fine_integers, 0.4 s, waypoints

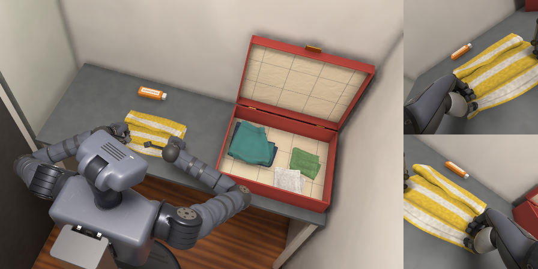R 493 -23 18, 3 12 -99, 100 6 4, 10, tips 15 33 125, 21 58 125, 4 58 125, -12 55 122, -28 56 110. L 481 186 18, 5 -12 -99, -100 -6 -4, 6, tips 16 -36 125, 21 -56 126, 4 -57 126, -12 -57 122, -28 -56 110. Base. Camera -316 -332 1484, 54 12 -83, 31 -95 7
49336,-2272,1790,-21037,-22430,-1697,960,1538,3320,12455,2125,5774,12545,378,5786,12526,-1232,5502,12199,-2813,5588,10970,48109,18649,1835,22372,-21199,1859,601,1574,-3585,12531,2084,-5628,12607,360,-5744,12589,-1241,-5666,12155,-2763,-5590,10967,0,0,0

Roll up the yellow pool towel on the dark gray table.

49308,-2296,1563,-21031,-22415,-1656,0,1522,4141,12441,2138,4931,12541,374,4991,12551,-1233,4767,12203,-2797,4899,10872,48015,18665,1465,22350,-21162,1782,0,1470,-3804,12449,2111,-5048,12543,398,-4816,12534,-1246,-4865,12167,-2745,-4898,10869,-2,0,-2
